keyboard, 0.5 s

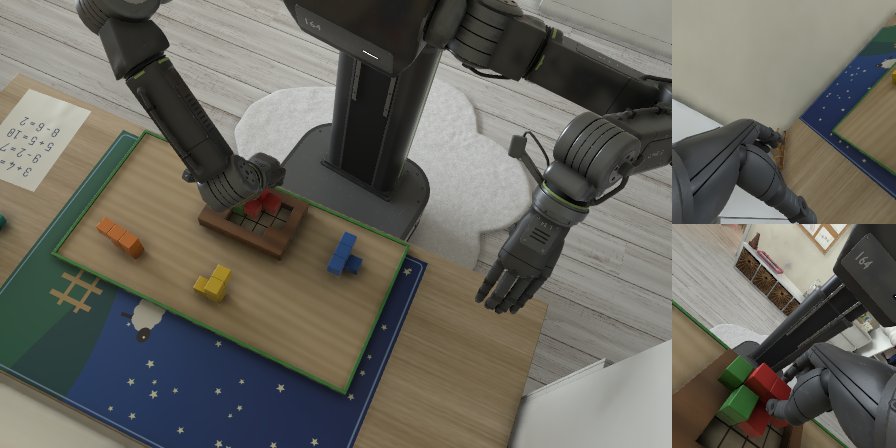R -75 916 520, 1 100 1, 43 -1 90, 11, tips 14 23 104, 12 56 106, 5 37 53, -8 35 47, -18 35 43. L 269 695 282, 0 100 0, 52 0 85, 81, tips 13 10 103, 18 -89 104, 3 -90 105, -11 -90 102, -24 -88 86. Base. Camera 1006, 6 90 44, 100 -7 0

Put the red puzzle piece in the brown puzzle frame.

R> a1 f12 w1 q1 x11 index 1 -1 -1
